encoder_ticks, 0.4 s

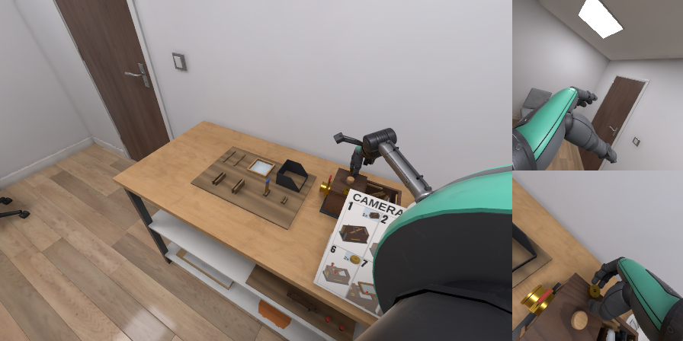R joints 1 46 19 78 23 -65 32, 413 -650 146, -2 0 -100, 63 -78 -2, 28, tips 13 24 124, 24 67 125, 6 67 125, -10 42 57, -22 41 52. L joints 21 43 54 115 82 -73 47, 380 459 682, 69 -71 -15, -69 -58 -44, 96, tips 15 12 123, 21 -106 124, 4 -106 125, -13 -107 122, -28 -104 102. Torso joints 420. Base. Head -30 41. Camera 75 -42 668, 65 -37 -66, -50 -87 0
2064,2567,2269,2937,2310,1307,2410,28,13,24,124,24,67,125,6,67,125,-10,42,57,-22,41,52,2292,2542,2660,3358,2977,1212,2582,96,15,12,123,21,-106,124,4,-106,125,-13,-107,122,-28,-104,102,420,0,0,2048,1709,2515

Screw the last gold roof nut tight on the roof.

2079,2653,2271,2770,2798,1381,1685,29,14,25,124,24,68,125,6,69,125,-10,41,64,-21,40,57,2291,2542,2659,3358,2976,1213,2582,96,15,12,123,21,-106,124,4,-106,125,-13,-107,122,-28,-104,102,420,0,0,2048,1711,2514
